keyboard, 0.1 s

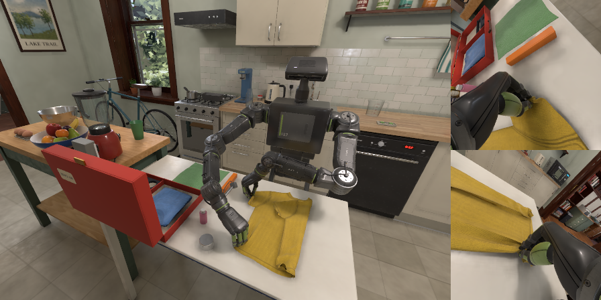R 68 652 532, 18 98 -11, 69 -21 -70, 0, tips 16 41 125, 22 53 126, 3 47 126, -12 47 122, -28 49 109. L 136 651 802, 16 98 -8, 95 -18 -25, 0, tips 15 -40 125, 21 -53 126, 3 -48 126, -13 -47 122, -28 -49 110. Base. Camera 1469, 0 45 89, 100 -1 0

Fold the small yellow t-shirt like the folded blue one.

R> r3 j1 L> d1 r6 s2 i1 j1 thumb 0 -1 0
